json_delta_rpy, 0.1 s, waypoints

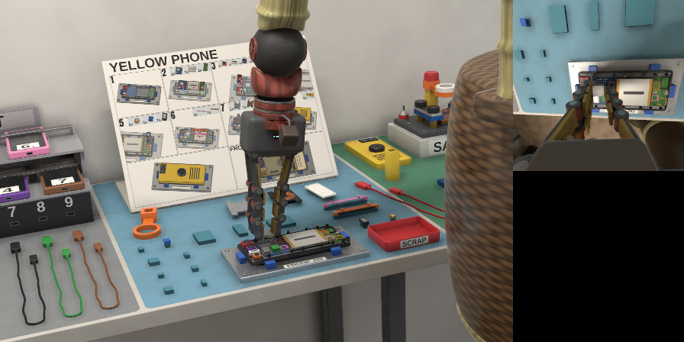R 466 224 862, 3 13 -99, -20 -97 -13, 19. Base. Camera -623 825 1386, 83 -45 -33, -50 -87 -7

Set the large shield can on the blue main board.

{"arm": {"position": {"x": -0.3, "y": 0.0, "z": -5.5}, "rotation": {"roll": -0.4, "pitch": -0.2, "yaw": 0.0}, "grip": 0.12}, "base": {"forward": 0.8, "left": -0.6, "turn_left": 0.0}}
